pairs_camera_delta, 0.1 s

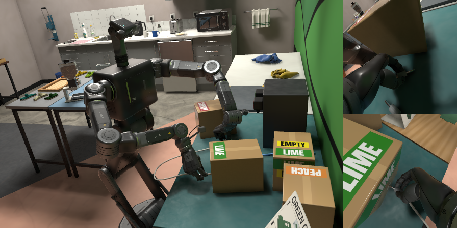R 144 263 1310, 51 63 58, 2 67 -75, 8, tips 11 34 124, 24 55 124, 3 59 124, -10 43 56, -22 42 51. L 295 145 1609, 23 85 48, 54 30 -79, 12, tips 15 -34 124, 23 -61 125, 6 -60 125, -10 -43 56, -22 -42 51. Base. Camera 857, -13 -90 -42

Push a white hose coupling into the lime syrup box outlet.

R: position x=+5 y=+1 z=+3 rotation rx=+0.1 ry=-0.2 rz=-0.3 grip=-8 thumb thumb_x=+10 thumb_y=+37 thumb_z=-18 index index_x=-4 index_y=-13 index_z=-6 middle middle_x=+2 middle_y=-16 middle_z=-9 ring ring_x=+0 ring_y=+0 ring_z=+0 little little_x=+1 little_y=-1 little_z=+1 | L: position x=+1 y=+0 z=+0 rotation rx=-0.1 ry=+0.0 rz=+0.1 grip=-12 thumb thumb_x=+3 thumb_y=-22 thumb_z=-8 index index_x=-2 index_y=+10 index_z=-3 middle middle_x=+0 middle_y=+10 middle_z=-4 ring ring_x=+0 ring_y=+0 ring_z=+0 little little_x=+1 little_y=+1 little_z=+0 | base forward=+0 left=+0 turn_left=+0.0
